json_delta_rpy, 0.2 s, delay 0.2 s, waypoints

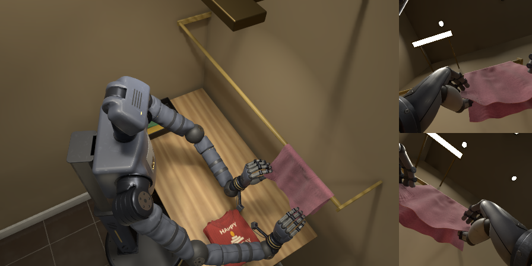R 667 -236 1181, 77 45 45, -42 -17 89, 25, tips 15 26 124, 21 67 125, 4 65 125, -13 64 122, -28 66 109. L 596 -65 1196, 90 0 43, 43 3 -90, 25, tips 15 -26 124, 21 -66 125, 4 -66 125, -13 -64 122, -28 -66 109. Base. Camera 207 -612 2248, 9 58 -81, 99 -10 4

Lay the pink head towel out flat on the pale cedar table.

{"right": {"position": {"x": 0.1, "y": 0.2, "z": -4.3}, "rotation": {"roll": -0.3, "pitch": 0.6, "yaw": -0.3}, "grip": 0.11, "thumb": {"thumb_x": 0.1, "thumb_y": 7.2, "thumb_z": 0.0}, "index": {"index_x": 0.0, "index_y": -6.5, "index_z": 0.0}, "middle": {"middle_x": 0.0, "middle_y": -8.1, "middle_z": 0.1}, "ring": {"ring_x": 0.0, "ring_y": -6.8, "ring_z": 0.0}, "little": {"little_x": 0.0, "little_y": -6.6, "little_z": 0.0}}, "left": {"position": {"x": -0.3, "y": -1.4, "z": -5.4}, "rotation": {"roll": 0.0, "pitch": 0.0, "yaw": 0.5}, "grip": 0.10, "thumb": {"thumb_x": 0.1, "thumb_y": -7.7, "thumb_z": 0.0}, "index": {"index_x": 0.0, "index_y": 7.6, "index_z": 0.0}, "middle": {"middle_x": 0.0, "middle_y": 8.0, "middle_z": 0.1}, "ring": {"ring_x": 0.0, "ring_y": 6.8, "ring_z": 0.0}, "little": {"little_x": 0.0, "little_y": 6.6, "little_z": 0.0}}, "base": {"forward": 0.2, "left": 0.0, "turn_left": 0.0}}
